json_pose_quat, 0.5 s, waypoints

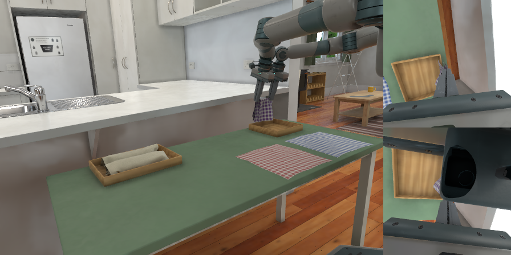R 786 -201 170, 26 0 -97, 97 -1 26, 2. L 792 -89 177, 28 0 -96, 96 -1 28, 2. Base. Camera -260 1013 413, 82 -51 -25, -54 -84 -5
{"right": {"position": [0.786, -0.201, 0.170], "rotation": [0.092, 0.704, 0.698, 0.092], "gripper": 0.002}, "left": {"position": [0.792, -0.089, 0.177], "rotation": [0.101, 0.703, 0.697, 0.099], "gripper": 0.002}, "base": [0.000, 0.000, 0.000]}

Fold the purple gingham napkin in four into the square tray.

{"right": {"position": [0.788, -0.202, 0.168], "rotation": [0.093, 0.701, 0.701, 0.094], "gripper": 0.000}, "left": {"position": [0.792, -0.090, 0.175], "rotation": [0.102, 0.700, 0.700, 0.101], "gripper": 0.000}}
